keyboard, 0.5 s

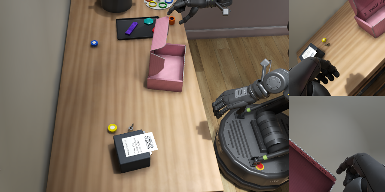R 135 804 1076, -69 70 -15, -69 -71 -15, 43, tips 15 7 124, 15 86 125, 6 43 75, -10 40 66, -21 39 60. L 307 891 649, 0 100 1, 99 0 -14, 60, tips 15 -9 124, 21 -84 125, 4 -84 125, -13 -85 122, -27 -87 109. Base. Camera 1836, 0 78 63, 100 0 0

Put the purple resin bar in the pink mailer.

R> d14 f35 w94 k1 e8 l10 x14 thumb 0 3 0 index 0 -4 0 middle 0 0 -1 ring 0 0 -2 little 0 1 0 L> d1 w1
